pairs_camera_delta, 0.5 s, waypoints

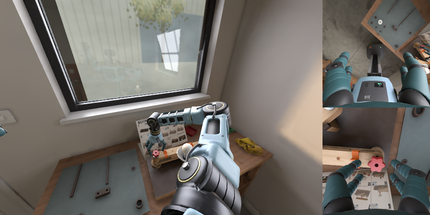R -34 267 686, 1 90 44, -92 18 -36, 64, tips 19 -40 131, 19 40 131, -19 40 131, -19 -40 131. L -342 63 147, 0 90 44, 46 -39 80, 112, tips 19 66 131, 19 -66 131, -19 -66 131, -19 66 131. Base. Camera 1524, 0 -90 -44

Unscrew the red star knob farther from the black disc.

R: position x=+0 y=+17 z=+8 rotation rx=-0.2 ry=+4.4 rz=+2.4 grip=-16 thumb thumb_x=+0 thumb_y=+9 thumb_z=+0 index index_x=+0 index_y=-8 index_z=+0 middle middle_x=+0 middle_y=-8 middle_z=+0 ring ring_x=+0 ring_y=+8 ring_z=+0 | L: position x=+0 y=+0 z=+0 rotation rx=-0.1 ry=+0.0 rz=-0.1
